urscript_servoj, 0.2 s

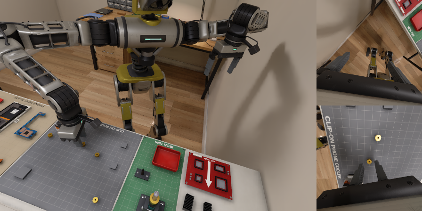R joints 106 74 -120 114 -92 75 -32, 374 -343 46, 0 0 -100, 95 -32 0, 32. L joints 130 62 -101 124 -61 100 -117, 319 231 260, 0 0 -100, -1 -100 0, 110. Torso joints 382. Base. Camera 741 -228 571, -64 31 -70, 32 94 13
servoj([1.8488, 1.2955, -2.0920, 1.9977, -1.6070, 1.3116, -0.5605]) # right
rq_move(182) # right
servoj([2.2606, 1.0759, -1.7566, 2.1616, -1.0635, 1.7404, -2.0499]) # left
rq_move(0) # left
set_torso([0.382])
set_base([0.000, 0.000, 0.0000])

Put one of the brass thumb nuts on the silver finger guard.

servoj([1.8197, 1.2869, -2.1011, 1.9887, -1.6254, 1.2796, -0.5560]) # right
